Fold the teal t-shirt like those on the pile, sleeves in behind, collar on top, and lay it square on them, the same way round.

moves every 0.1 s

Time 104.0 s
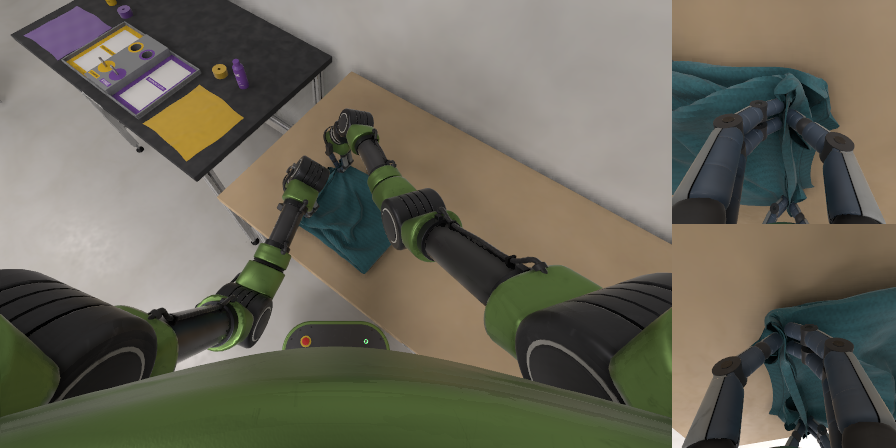C567 R505710394507600494576491436002t500490647i512509648m488509648e538629305 L479710352510599491424514564000t500509647i512492648m488492648e454652265 E500566

Rt500507499i500491498m500493499 Lt500493499i500507499m500507499
Rt500502498m500491498 Lt500497499i500507499m500507499
Rt500512494i500489495m500490495 Li500508499m500507499
Rt500521490i500483492m500484492 Lt500488495i500509496m500509496
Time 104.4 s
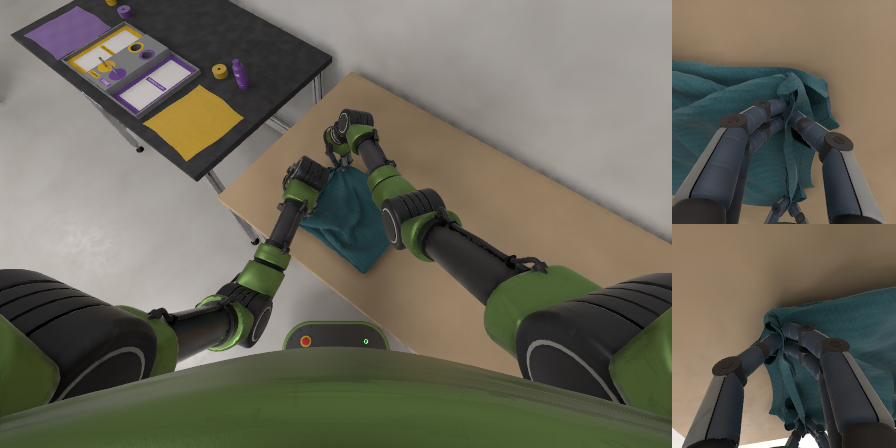C567 R505710394507600494576491436000t500489647i512506648m488507648e538629305 L479710352510599491424514564000t500510648i512494648m488495648e454652265 E500566

Rt500529484i500478488m500479488 Lt500478489i500515492m500515492
Lt500471483i500520488m500521488
Rt500526485m500480489
Lt500473484
Li500519490m500521489
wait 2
R502497498499500499500 L501497498499500499500
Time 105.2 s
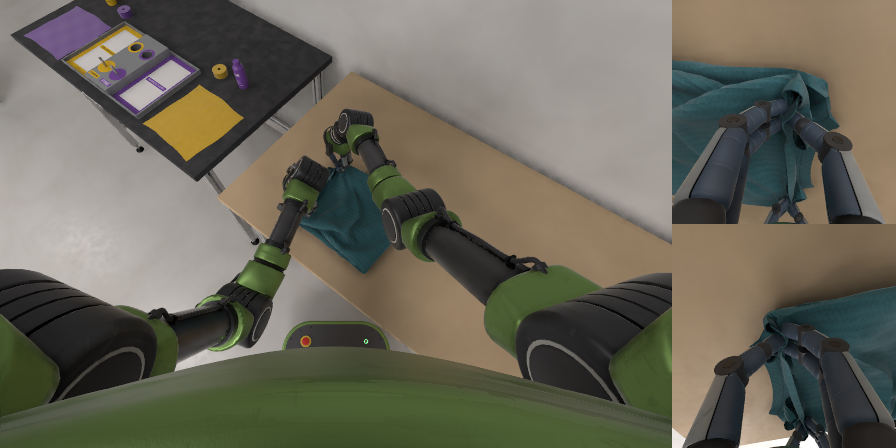C567 R505710394507600494576491436000t500492646i512506648m488505647e538629305 L479710352510599491424514564000t500507646i512495647m488495648e454652265 E500566

R503494496498500498500 L501494497499500498500
R506489495497500496500 L502490496498500497500
R507487493496500494500 L502489495497500496500
R509487492495500493500 L503489494496500495500
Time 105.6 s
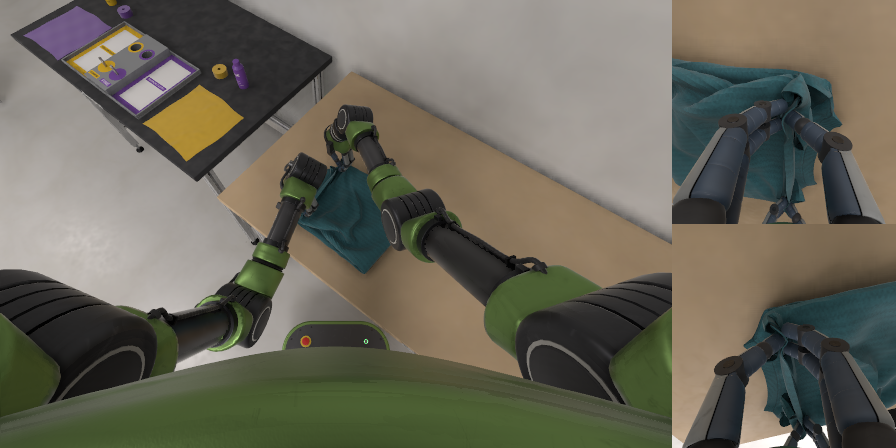C567 R507707392512599490576485436000t500492646i512506648m488505647e538629305 L479707351514598488425519563000t500507646i512495647m488495648e454652265 E500566

R509489492494500492500 L504489493495500494500
R510491492493500492500 L504491493494500494500
R510492491493500492500 L504493493494500493500
R511494491493500492500 L504495493494500493500
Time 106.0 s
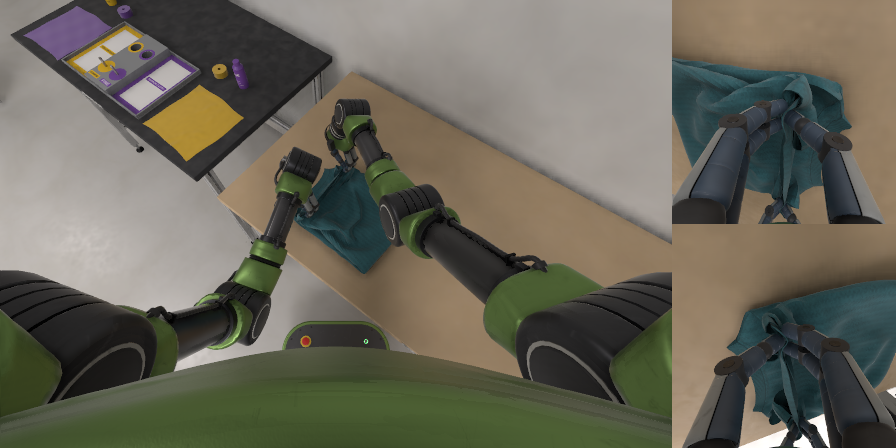C567 R511704389521596482574473438000t500492646i512506648m488505647e537627307 L481704349522596482427529562000t500507646i512495647m488495648e454651266 E500566

R511495491494500492500 L504496493494500493500
R509497492494500493500 L503497494495500494500
R507498493496500495500 L502498495496500495500
R504498496498500497500 L501499496
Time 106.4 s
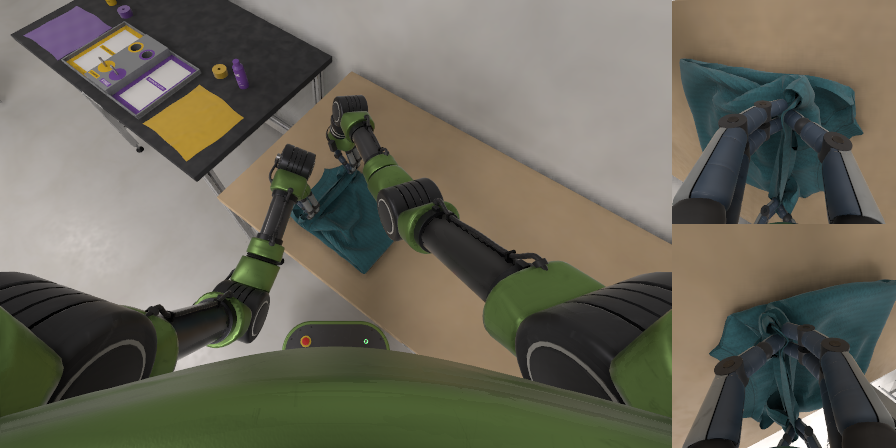C567 R514703387528593476571464440000t500492646i512506648m488505647e536625309 L482703347528593476429537560000t500507646i512495647m488495648e453651267 E500566

hold
hold
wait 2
R499500500 L498501501
R498501502501500500500 L496502503
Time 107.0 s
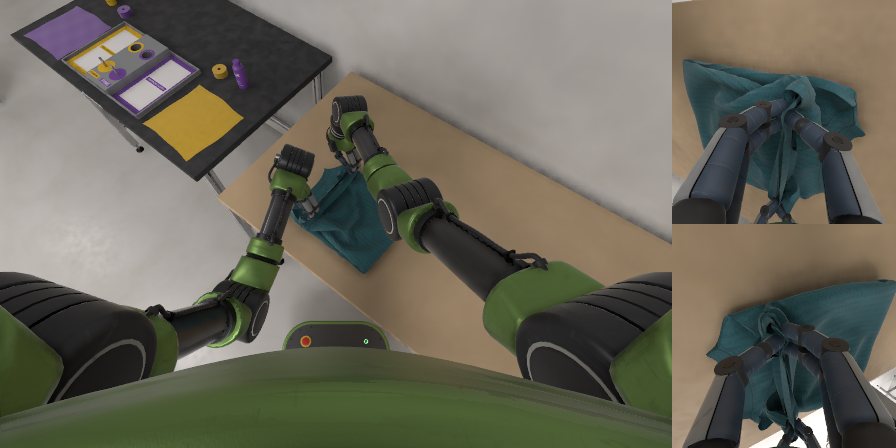C567 R514703387528593476571463440000t500492646i512506648m488505647e536625309 L482703347529593476429538560000t500507646i512495647m488495648e453651267 E500566

R495503503503500501500 L493504505
R494505504505500501500 L491506506
R493507504505500501500 L490507507
R493508504506500501500 L490508507
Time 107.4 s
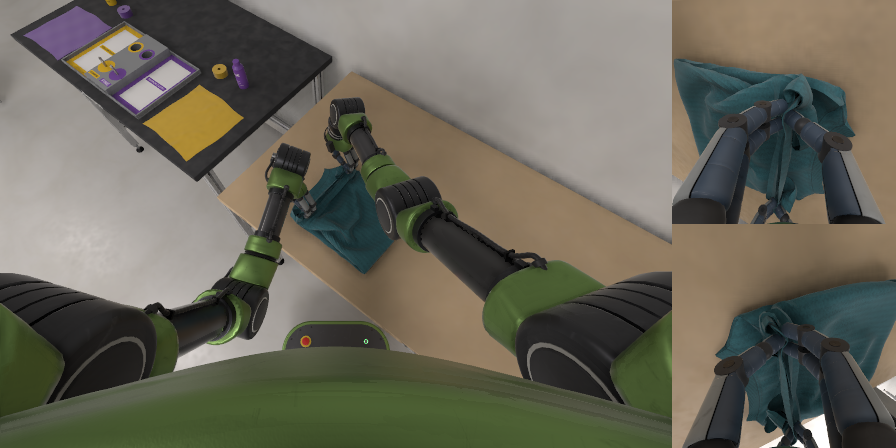C567 R512705388528594480571466438000t500492646i512506648m488505647e535624309 L479705349529593476429538560000t500507646i512495647m488495648e453651269 E500566

R494508504506499501500 L491509507
R494509504506499501500 L492509506
R495508503505500501500 L494508505
R497506502504500501500 L495506503
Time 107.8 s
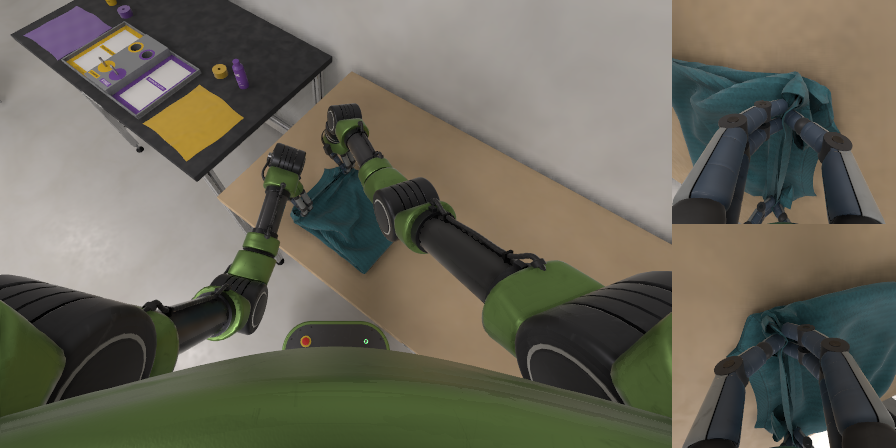C567 R510708390527595486572471437000t500492646i512506648m488505647e534624308 L476708352529593476429538560000t500507646i512495647m488495648e452650270 E500566

R498503500503500500500 L497504501
hold
hold
hold
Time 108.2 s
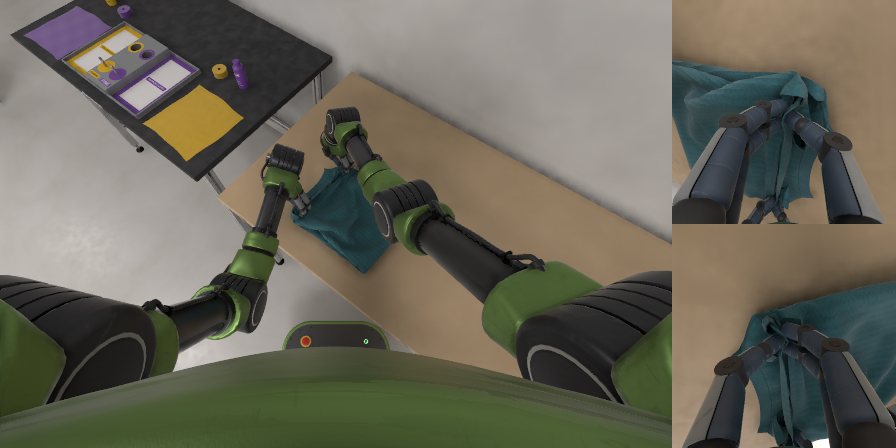C567 R509709391527596488572472436000t500492646i512506648m488505647e534625308 L475710352529593476429538560000t500507646i512495647m488495648e452650271 E500566

hold
Rt500523487i500481490m500482491 Lt500476486i500517491m500519490
R501499499t500508494i500495495m500496496 Lt500491493i500503496m500504495
Rt500487499i500515498m500516499 Lt500513499i500484500m500485499
Rt500479500i500523499m500524500 Lt500523500i500477500m500481499
Rt500474501i500523500m500526501 Lt500526501i500475501m500477500
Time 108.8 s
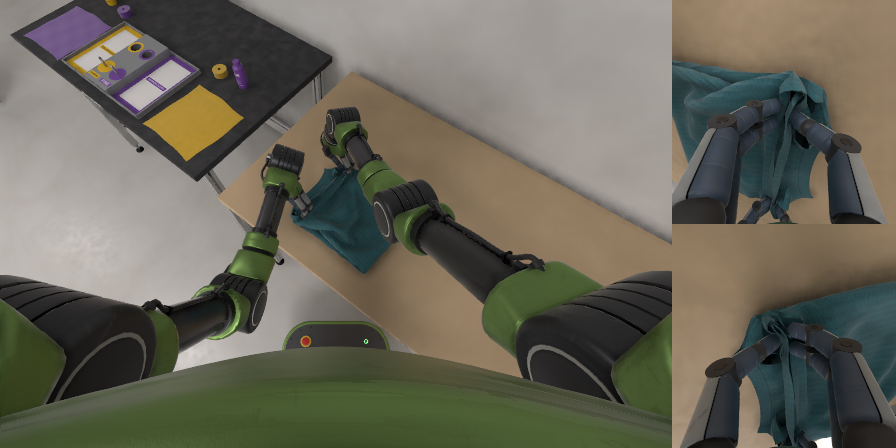C567 R509709391527596488572472436018t500482645i512517646m488517646e534625308 L475710352529593476429538560017t500518645i512483647m488484646e452650271 E500566

Rt500485500m500515500 Lt500515500i500485500m500484500
Rt500494500i500506500m500506500 Lm500492500
Rm500501500 Lt500501500
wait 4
R500498499 L500498499i500501500
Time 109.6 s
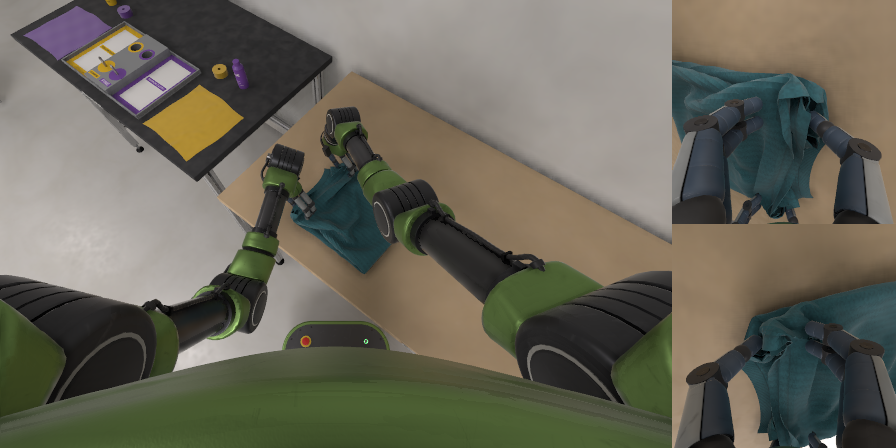C567 R509709391527596488572472436047t500467645i512531647m488531647e534625308 L475710352529593476429538560046t500532646i512469647m488469646e452650271 E500566

R500497499
R500497500 L499497500
R499497499501500501500 L499497500501500501500
R499497499501500502500 L500497501502500502500
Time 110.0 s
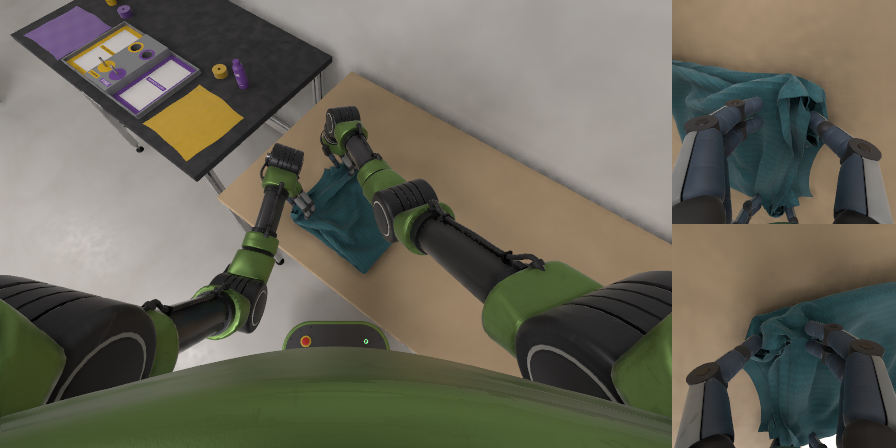C567 R509709391526596489572473436047t500467645i512531647m488531647e534625308 L475709352529593476429537560046t500532646i512469647m488469646e452650271 E500566

R500496499501500503500 L500497501502500503500
R500495499501500503500 L500496501502500503500
R499494499501499504500 L499494501503500504500
R498493499502499505500 L500492502505500506500
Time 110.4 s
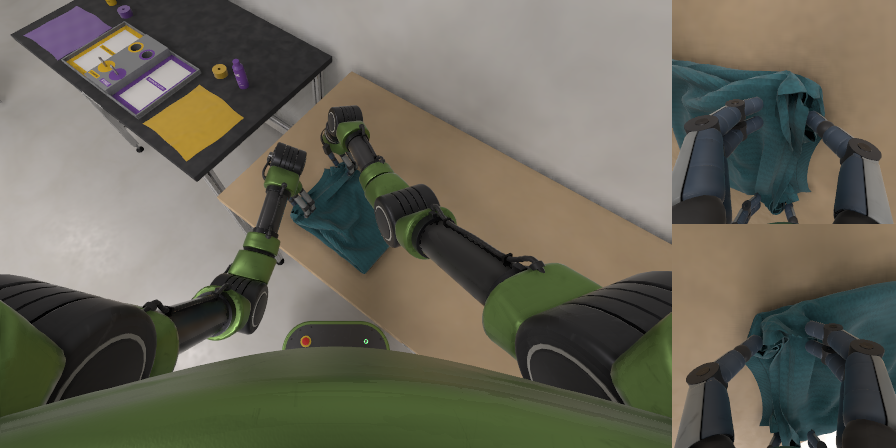C567 R508708391523597490573476436047t500467645i512531647m488531647e535627306 L475708353525594479428533561046t500532646i512469647m488469646e453650270 E500566

R498490500503499507500 L500490502507500508500
R498488500504500509500 L500488503508500510500
R498488500504500510500 L500488504509500511500
R498488500504500510500 L500488504509500511500
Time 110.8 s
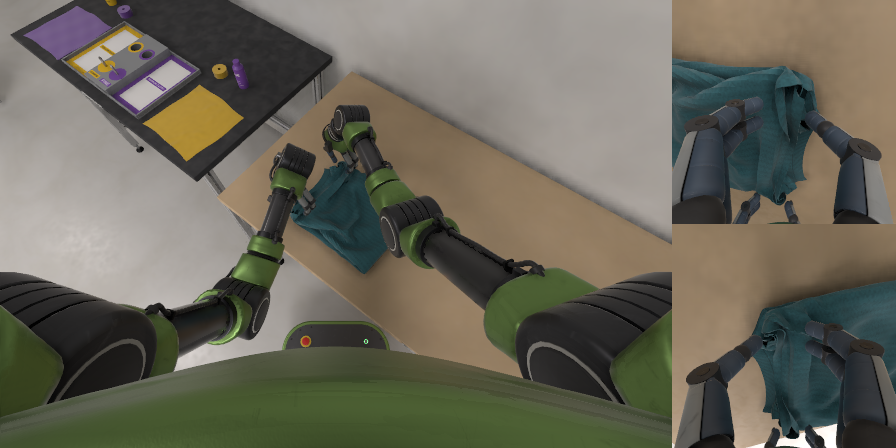C567 R507704392514599494575486436047t500467645i512531647m488531647e538631302 L474704355515598487425520563046t500532646i512469647m488469646e454651268 E500566

R498489499504500510500 L500489503509500510500
R498490499504500509500 L500490503508500509500
R498492499503500507500 L500493502507500508500
R499494499502500505500 L500494501505500507500
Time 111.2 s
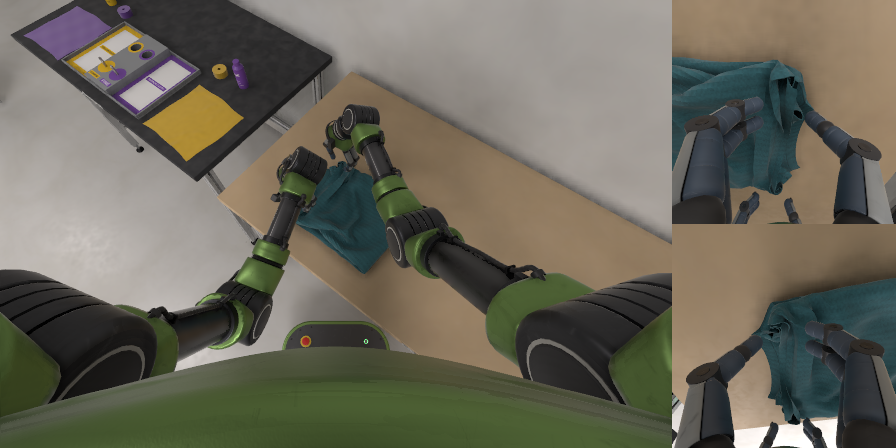C567 R506701392503600499576497435047t500467645i512531647m488531647e541635298 L474701357504600497424505564046t500532646i512469647m488469646e454651266 E500566

L500497500503500504500
R500498499501500502500
hold
hold
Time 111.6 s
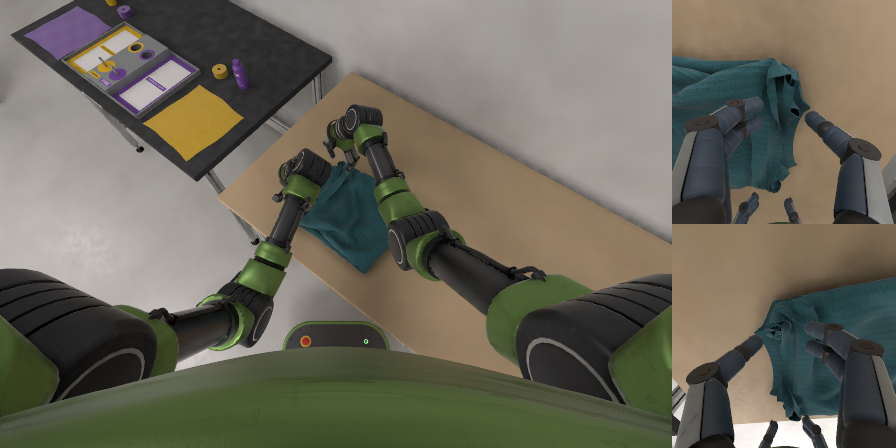C567 R506700392500600500576500435047t500467645i512531647m488531647e542636297 L474701357500600500423500564046t500532646i512469647m488469646e455651266 E500566

hold
hold
R500502499 L500502499
R500506499499500499500 L500505499
R500510500 L499510499499500499500
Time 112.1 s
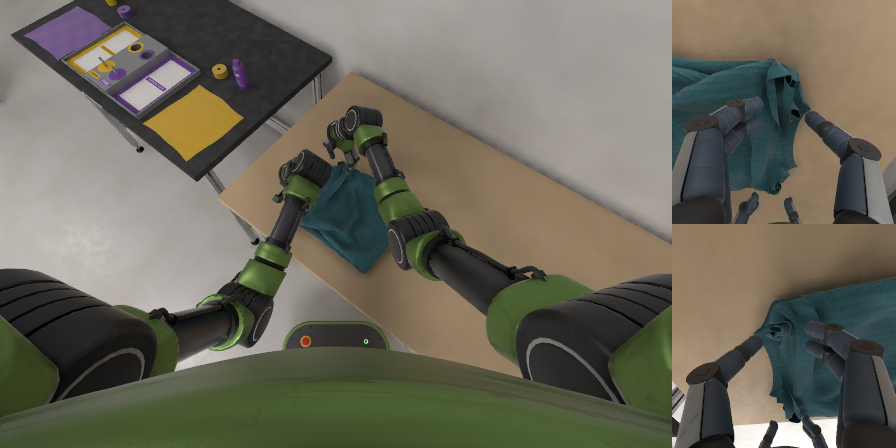C567 R506702392500600499576499435047t500467645i512531647m488531647e542636298 L474702357500600500423500564046t500532646i512469647m488469646e455652266 E500566

R500513500499500499500 L499514499
R500516501499500499500 L499516499499500498500
R500517501499500498500 L499517499499500498500
R500518501499500498500 L498518499
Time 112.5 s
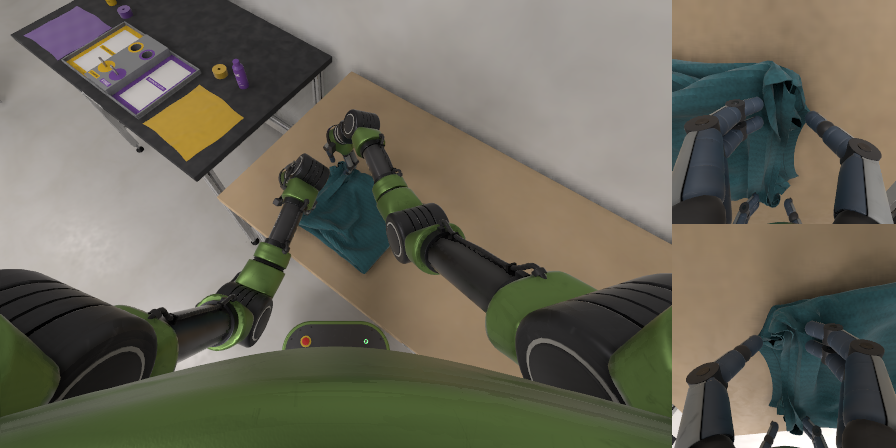C567 R506708393502600498576497435047t500467645i512531647m488531647e541634300 L473708357502600498423503564046t500532646i512469647m488469646e454652266 E500566

R500518500499500498500 L498518499499500498500
R500517500 L498518499
R500516500499500499500 L499517499499500498500
R500513500499500499500 L499514499
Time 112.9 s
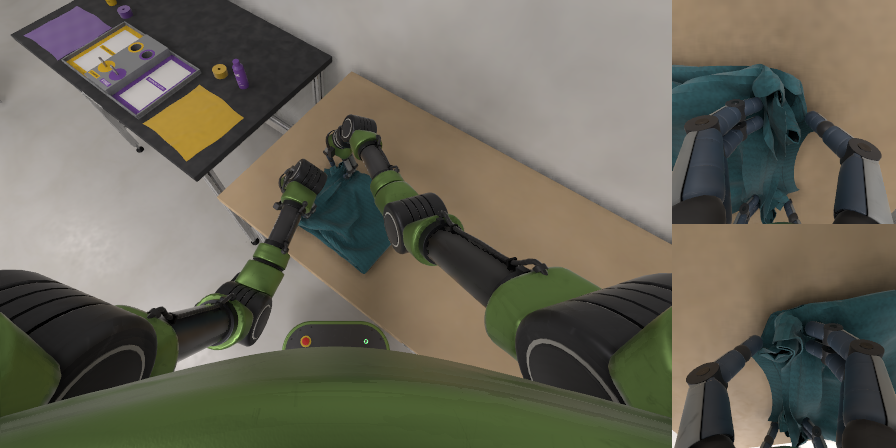C567 R506714393504600496576495435047t500467645i512531647m488531647e539630304 L473714357504600497424505564046t500532646i512469647m488469646e454651266 E500566

R500510499 L499510499
R500506499500500499500m500499500
Ri500499500
R501505499 L499505499i500499501
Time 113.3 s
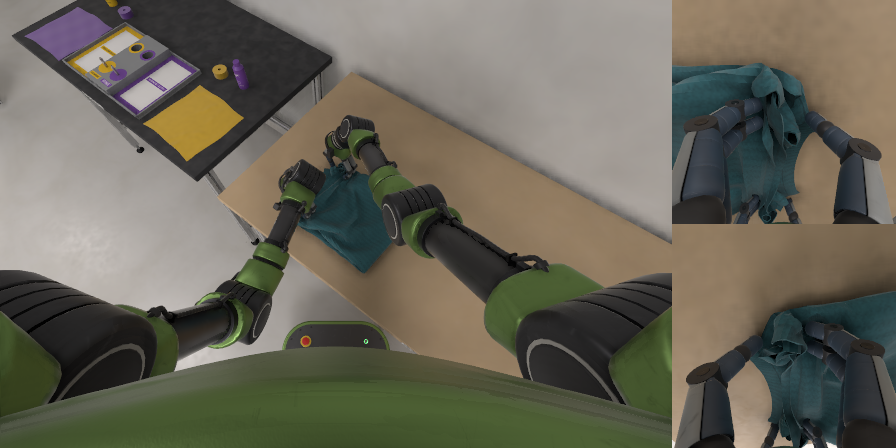C567 R506715394505600496576493435047t500467645i512531646m488532646e538627308 L473715358505600496424506564046t500532646i512469646m488469646e454651268 E500566

hold
Rm500498501 Lm500500501
Lm500500501
R501504499500500500500t500505500i500495500m500495500 L500505498499500500500t500495500i500504501m500504501
R500504499499500498500 L499505498498500499500
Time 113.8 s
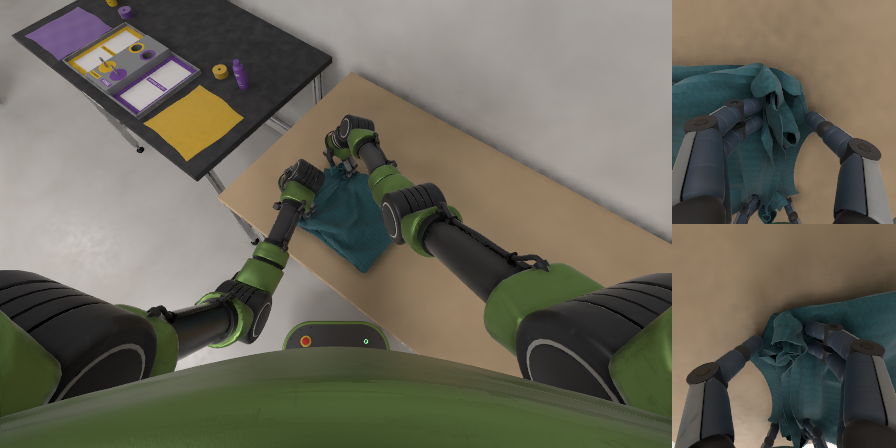C567 R506715395506600495576493435046t500469645i512531646m488532646e538627309 L473715358506600496424507564045t500531646i512469646m488469646e454651268 E500566

R500504499498499497500t500505500 L500505498498500498500t500495500i500505500m500505500
R501504498498499497500t500505500i500496500 L500505498498500498500t500495500i500505500m500505500
R502503498t500505500i500496500 L500504497t500495500i500505500m500505500
R503503497499500499500t500505500i500496500m500500501 L501504497499500499500t500495500i500505500m500505500
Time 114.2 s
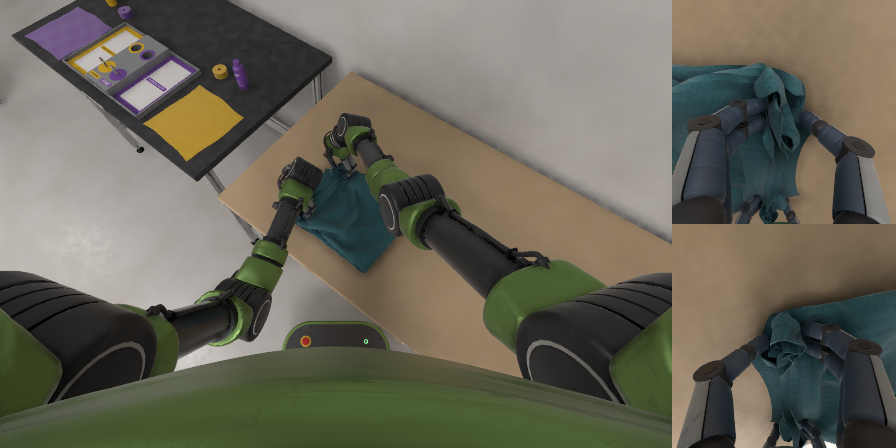C567 R506715394509599492576488436037t500475645i512529646m488529646e537624311 L473715357509599493424511564036t500525646i512472646m488472647e454651269 E500566

R503503497499500499500t500505500i500496500 L502504496499500499500t500495500i500505500m500505500
R504503496499500499500t500505500i500496500 L502504496498500499500t500495500i500505500m500505500
R504503496499500499500t500505500i500496500 L502504496498500499500t500494500i500505500m500505500
R504503496499500499500t500505500i500501500 L502504496t500494500i500505500m500505500
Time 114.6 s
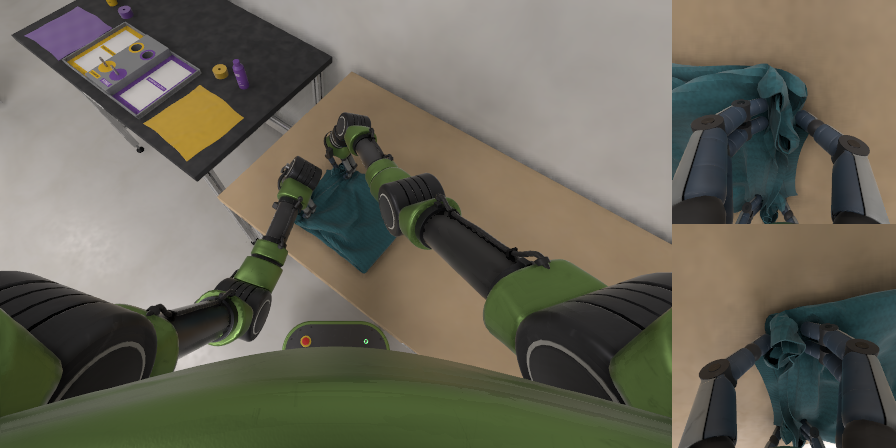C567 R507715393511599491576486436030t500480646i512526646m488528646e537623311 L474715357511599491424514564028t500521646i512476646m488475647e454651269 E500566

R504503495498500498500t500505500 L502504496499500499500t500494500i500505500m500505500
R505503495t500505500 L503504495498500499500t500494499i500505500m500505500
R505503495499500498500t500506500 L503504495498500498500t500493499i500505500m500505500
R505503495499500499500t500506500 L503504495t500498499i500505500m500506500
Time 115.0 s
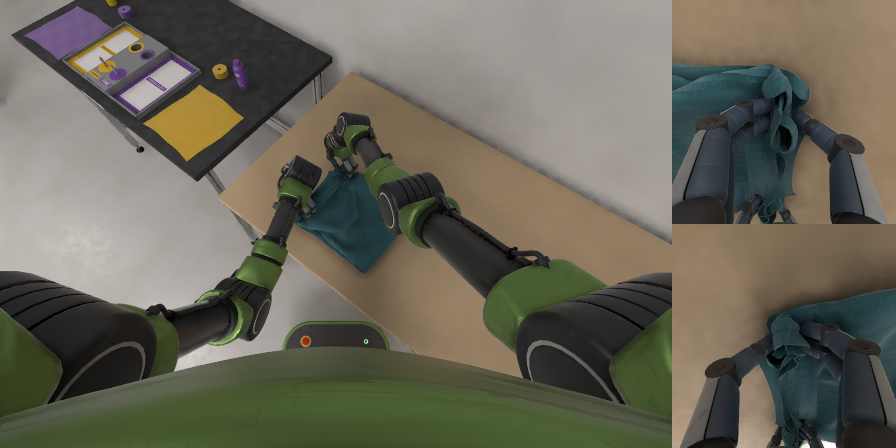C567 R508715393513599489575483436026t500485646i512527646m488528646e536623311 L475715356513599490425516563021t500517646i512479647m488478647e454651269 E500566

R505503495499500499500t500506499 L503504495499500498500i500505500
R504503496499500499500t500506499 L502504496498500499500i500505500m500506500
R504502496499500499500t500506500 L502504496i500505500m500506500
Lt500499500i500505500m500506500
